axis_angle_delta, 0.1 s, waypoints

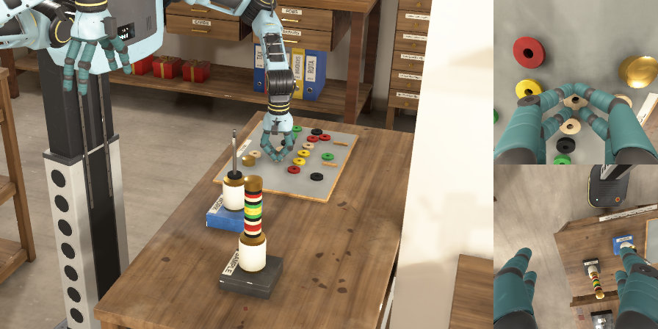R 343 -378 452, 0 0 -100, 0 100 0, 112, tips 19 -66 131, 19 66 131, -19 66 131, -19 -66 131. L 411 242 27, 0 0 -100, -93 -37 0, 0, tips 20 4 128, 19 -9 129, -19 -12 130, -19 12 130. Base. Camera 1265 -1345 953, -45 76 -47, 85 52 1

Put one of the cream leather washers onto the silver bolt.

right position: 0.0 0.0 0.0; rotation: -0.61 -0.79 0.02 0.1; thumb: 0.0 0.0 0.0; index: 0.0 0.0 0.0; middle: 0.0 0.0 0.0; ring: 0.0 0.0 0.0
left position: 0.2 -2.2 5.0; rotation: -0.87 -0.41 0.27 0.1; thumb: -0.1 -0.8 -0.4; index: 0.0 1.8 -1.0; middle: 0.0 2.1 -1.1; ring: 0.0 -2.1 -1.1
base: 0.0 0.0 0.0
